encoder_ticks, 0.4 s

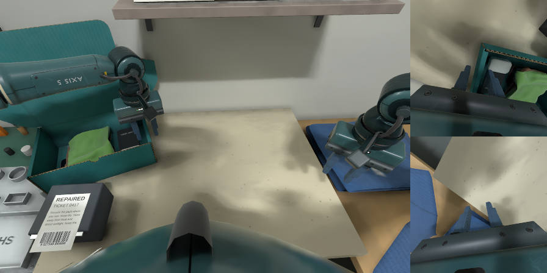R joints 95 80 -103 128 -94 83 -95, 335 -320 104, 0 0 -100, 59 81 0, 34. L joints 88 31 -98 87 -91 82 -106, 508 142 77, -1 1 -100, -33 95 1, 37. Torso joints 431. Base. Head -3 48. Camera 108 -4 497, 67 -4 -74, -5 -100 0
3130,2957,879,3510,975,2997,967,34,3046,2405,938,3033,1009,2977,847,37,431,0,0,2048,2013,2594

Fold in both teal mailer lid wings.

3130,2957,879,3510,975,2997,967,34,3046,2405,938,3034,1009,2977,848,0,431,0,0,2048,2013,2594
